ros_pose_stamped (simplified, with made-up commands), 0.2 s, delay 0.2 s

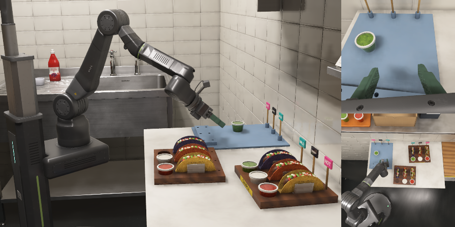R 425 -557 86, 68 -32 -65, -43 -90 0, 67. Base. Camera -702 -1663 561, 60 75 -27, 78 -63 -2
pose: {position: {x: 0.4245, y: -0.5572, z: 0.0856}, orientation: {x: 0.887, y: -0.200, z: 0.405, w: 0.091}}
gripper: {position: 0.0671}
base: {forward: 0.0000, left: 0.0000, turn_left: 0.000}

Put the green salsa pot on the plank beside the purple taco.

pose: {position: {x: 0.5168, y: -0.5353, z: 0.0726}, orientation: {x: 0.892, y: -0.179, z: 0.406, w: 0.081}}
